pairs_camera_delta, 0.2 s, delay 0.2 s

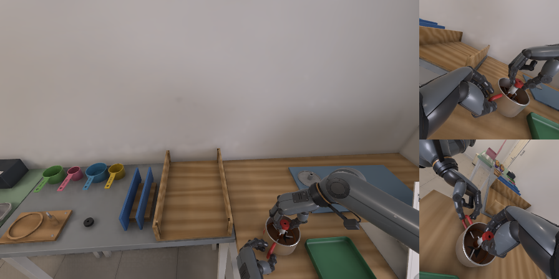R 232 261 593, -1 81 59, -98 -12 15, 17, tips 17 30 123, 25 63 124, 6 63 125, -14 43 56. L 170 332 568, 72 13 68, 55 49 -68, 18, tips 17 -29 123, 25 -64 125, 6 -64 124, -13 -40 66. Base. Camera 648, 0 -81 -59

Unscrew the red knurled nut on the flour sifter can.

R: position x=-1 y=+0 z=+0 rotation rx=+0.1 ry=-31.9 rz=-23.8 grip=-14 thumb thumb_x=+5 thumb_y=+36 thumb_z=-17 index index_x=-2 index_y=-19 index_z=-8 middle middle_x=+0 middle_y=-20 middle_z=-10 ring ring_x=+0 ring_y=+0 ring_z=+0 | L: position x=+0 y=+0 z=+0 grip=-1 thumb thumb_x=+0 thumb_y=+0 thumb_z=+0 index index_x=+0 index_y=+0 index_z=+0 middle middle_x=+0 middle_y=+0 middle_z=+0 ring ring_x=+0 ring_y=+0 ring_z=+0 | base forward=+0 left=+0 turn_left=+0.0
